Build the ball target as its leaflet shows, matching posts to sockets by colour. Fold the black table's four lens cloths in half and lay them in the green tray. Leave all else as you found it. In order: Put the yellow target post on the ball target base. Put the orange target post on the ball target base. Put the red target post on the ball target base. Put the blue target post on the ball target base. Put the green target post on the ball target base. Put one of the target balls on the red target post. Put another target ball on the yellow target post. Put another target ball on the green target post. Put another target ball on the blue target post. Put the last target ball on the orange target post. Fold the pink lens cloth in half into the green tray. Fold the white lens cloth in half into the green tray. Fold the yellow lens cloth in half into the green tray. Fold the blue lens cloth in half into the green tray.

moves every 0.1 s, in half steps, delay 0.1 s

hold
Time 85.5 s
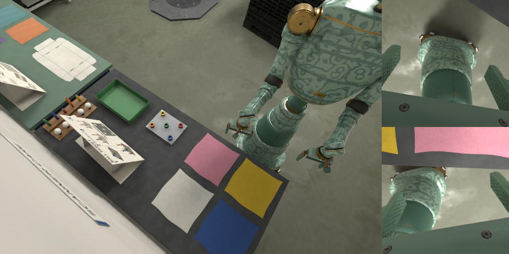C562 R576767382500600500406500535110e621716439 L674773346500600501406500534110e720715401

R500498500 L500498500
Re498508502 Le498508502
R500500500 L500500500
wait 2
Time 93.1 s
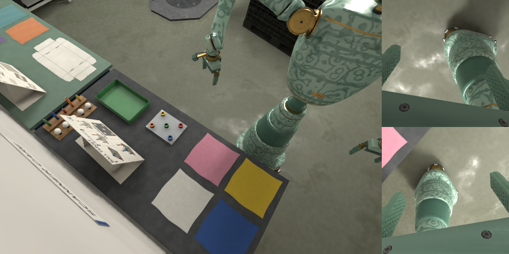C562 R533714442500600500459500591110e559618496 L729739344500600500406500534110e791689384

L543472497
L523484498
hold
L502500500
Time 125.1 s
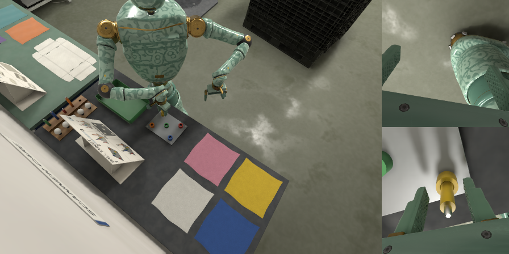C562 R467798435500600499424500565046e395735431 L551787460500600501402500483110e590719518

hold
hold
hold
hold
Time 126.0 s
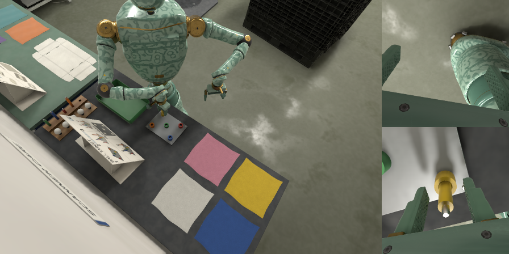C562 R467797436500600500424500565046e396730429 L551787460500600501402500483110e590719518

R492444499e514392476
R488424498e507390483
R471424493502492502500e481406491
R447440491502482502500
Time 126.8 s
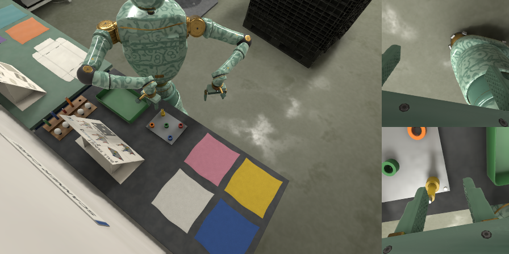C562 R451776432500600500415500552046e384696423 L551787460500600501402500483110e590719518

R396486480500466500500e386506539
R396486480500466500500e390512548
R396488480500466500500
R396488482502466502500
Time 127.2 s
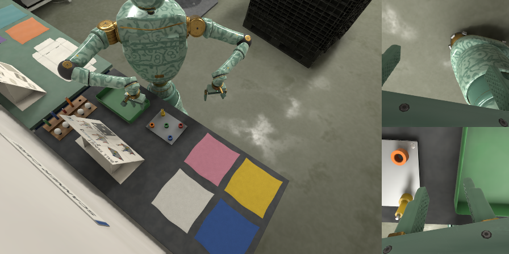C562 R430773428501600500405501530046e360696430 L551787460500600501402500483110e590719518

R398488490502474502500
R398492500500486502500
R398496514500500500500
R396498524500510500500
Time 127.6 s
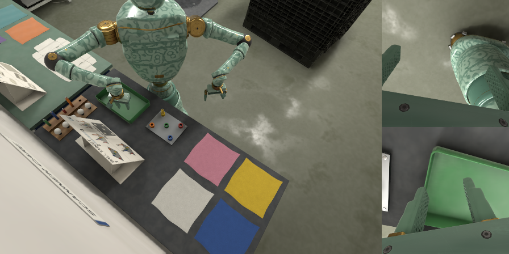C562 R409771425501600500401501512046e341697444 L551787460500600501402500483110e590719518

R397498531500516502500
R399498533500518502500
R399500533502520502500
R399500533502520502500
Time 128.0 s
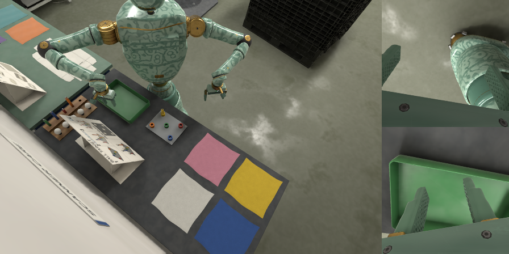C562 R385770432501600500403501523046e323699472 L551787460500600501402500483110e590719518

R399500533502518502500
R397500531500518502500
R396500526500518502500e489510608
R395500522500518502500e495512597
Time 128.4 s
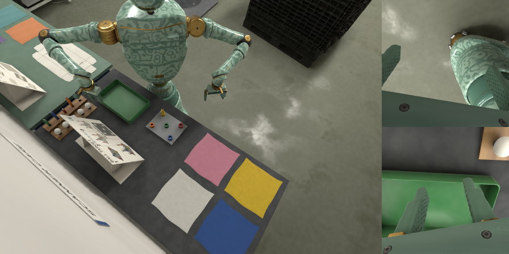C562 R363770438501600500407501536046e318701496 L551787460500600501402500483110e590719518

R395500518500516502500e500512581
R394500516502516500500e504510568
R394500516502516500500e506508556
R394500516500516502500e506508546
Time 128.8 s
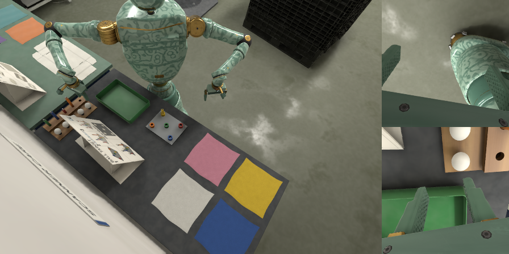C562 R341770442501600500412501547046e319703511 L551787460500600501402500483110e590719518

R400500515500514502500e508506536
R410500513500514502500e504506521
R427500509500512502500
R444498506500508502500
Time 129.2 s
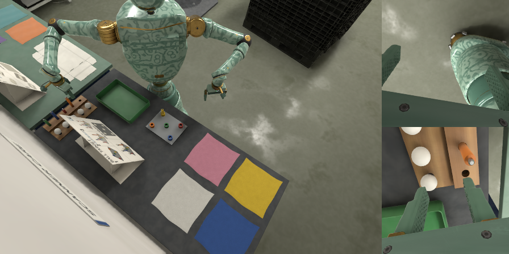C562 R323771445501600500417501555046e320704516 L551787460500600501402500483110e590719518

R466500506
R487500504500502502500
hold
hold
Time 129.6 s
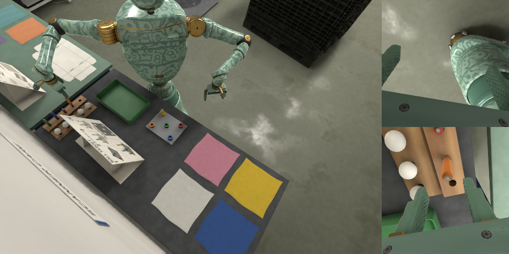C562 R316771446501600500419501558046e320704517 L551787460500600501402500483110e590719518

R500514500
R498532500
R496548499e500514490 Le500502500
R496556499e500516488
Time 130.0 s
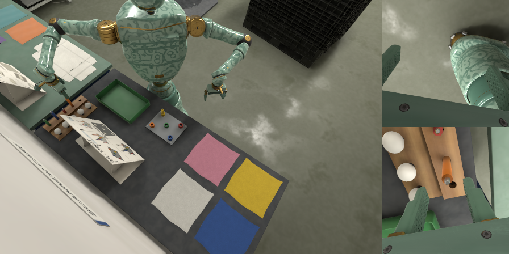C562 R315775446500600500419500559046e320705516 L551787460500600501402500483110e590719518

R498556500500500502500e499512484
R498550502e498506486
R498538502e500510490
R498528502500500500500
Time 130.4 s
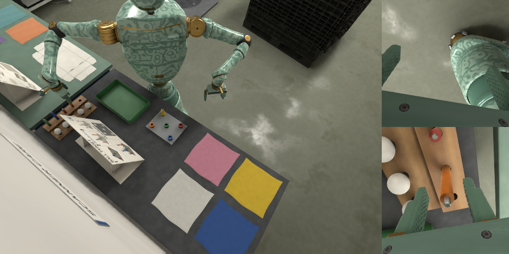C562 R315787446500600500419499559046e320707513 L551787460500600501402500483110e590719518

R500514500
R500504500
hold
R500498502500500500460
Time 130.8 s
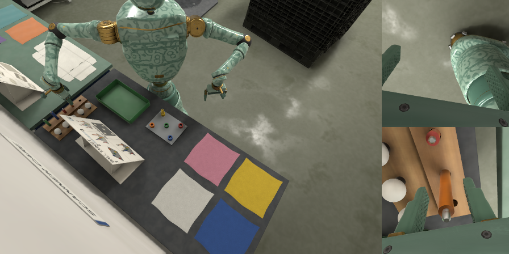C562 R315789446500600501419499559046e319708513 L551787460500600501402500483110e590719518

R500498500500500500460
R500500500500500500460
R500500500500500500484
hold
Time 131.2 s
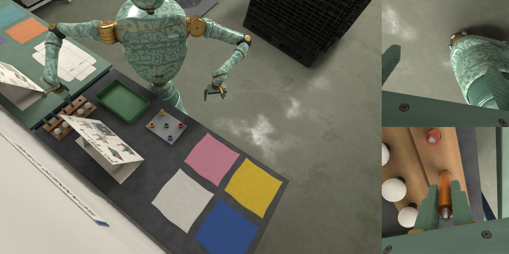C562 R315789446500600501419499559015e319708513 L551787460500600501402500483110e590719518

hold
R500474500
R502446500
R506422499e501488518
R514414498500498500500e501490516
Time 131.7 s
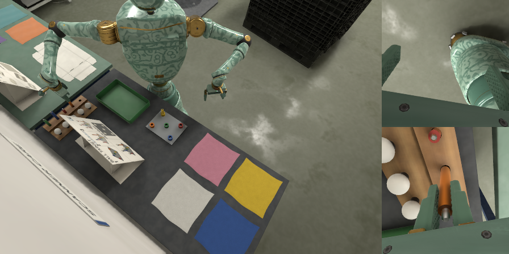C562 R315780446500600500419500559015e320706515 L551787460500600501402500483110e590719518

R533426496500494500500
R556448492500490498500
R581472490500488498500
R596486486500486498500e494494475
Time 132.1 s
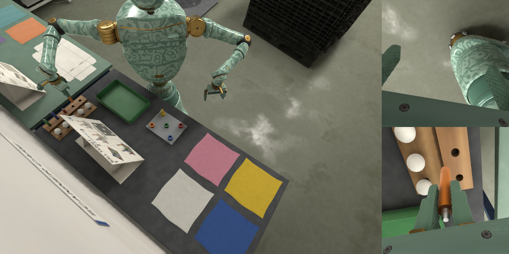C562 R323768445500600500416500555015e320704517 L551787460500600501402500483110e590719518

R604494486500484500500e494498462
R606496486500484500500e493498450
R608496487500484498500
R608496485500484498500
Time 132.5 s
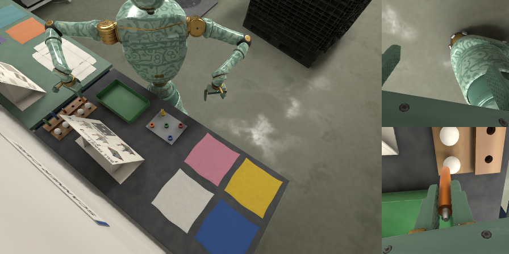C562 R348767441499600500410500544015e318702506 L551787460500600501402500483110e590719518

R607498482500484498500
R605498478500482498500
R602498473500482498500
R603498471500482500500
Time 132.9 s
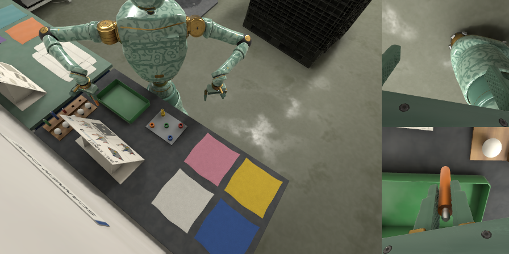C562 R367767437500600500406500534015e318700492 L551787460500600501402500483110e590719518

R603498469500482500500
R601498467500480498500
R601500467500482498500e555488386
R601500467498482500500
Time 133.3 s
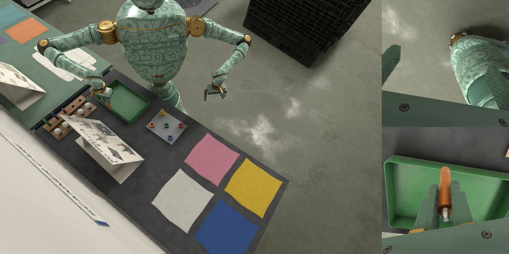C562 R389767431500600501402500521015e325699467 L551787460500600501402500483110e590719518

R602498465498482500500
R602498465500480498500
R601500467500480498500
R603502469498482498500
